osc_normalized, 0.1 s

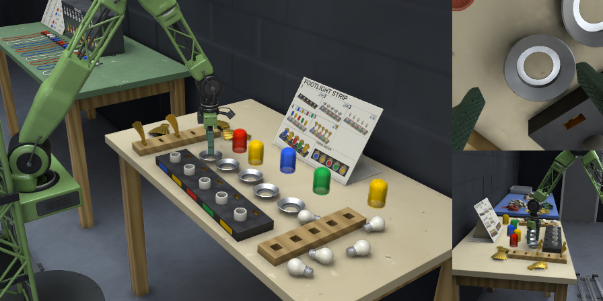R 672 -191 58, 0 0 -100, -48 -88 0, 104. Base. Camera -324 -1784 959, 50 74 -44, 83 -56 0

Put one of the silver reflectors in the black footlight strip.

[-0.002, -0.004, -0.005, 0.000, 0.000, 0.000, -1.00, 0.000, 0.000, 0.000]
